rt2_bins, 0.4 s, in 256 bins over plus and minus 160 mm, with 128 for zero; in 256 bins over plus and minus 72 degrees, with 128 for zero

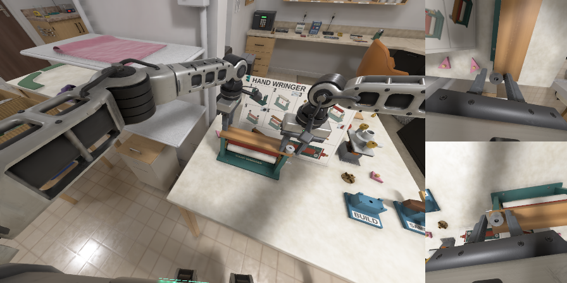R 439 -228 170, 0 0 -100, 23 97 0, 40. L 552 -23 170, 0 0 -100, -91 41 0, 40. Base. Head 4 48. Camera 119 6 544, 67 5 -74, 7 -100 0

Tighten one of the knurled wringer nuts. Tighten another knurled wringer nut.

0 128 128 128 128 128 130 209 128 127 128 128 128 131 209 128 128 128 128 128
